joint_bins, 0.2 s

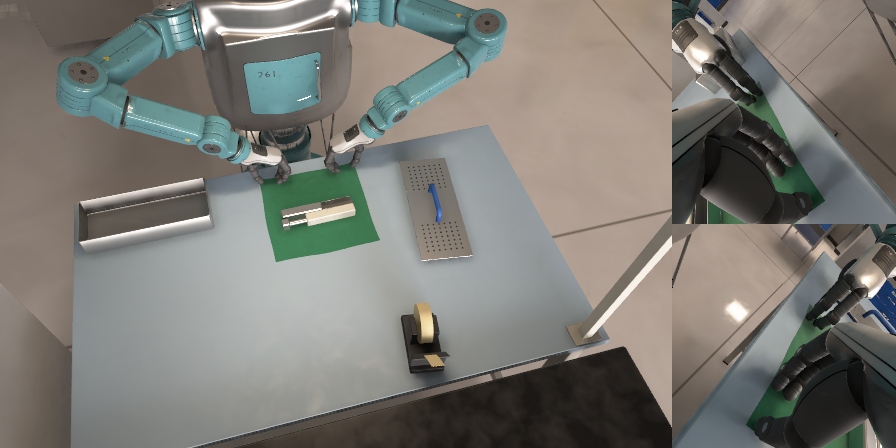R joints 120 44 -126 126 99 -27 -20, 386 -90 835, 1 0 -100, 0 100 0, 29, tips 15 25 124, 21 68 125, 4 69 125. L joints 104 53 -108 126 95 -40 -24, 387 105 835, 0 -1 -100, 0 100 -1, 28, tips 15 -26 124, 21 -68 126, 4 -68 125. Torso joints 207. Base. Camera 1312 -131 1935, -56 13 -82, 23 97 -1

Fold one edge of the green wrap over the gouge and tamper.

127 127 128 127 128 128 128 76 128 128 128 128 128 128 128 128 128 129 128 127 128 129 129 127 74 128 128 128 128 128 128 128 128 128 128 128 128 128
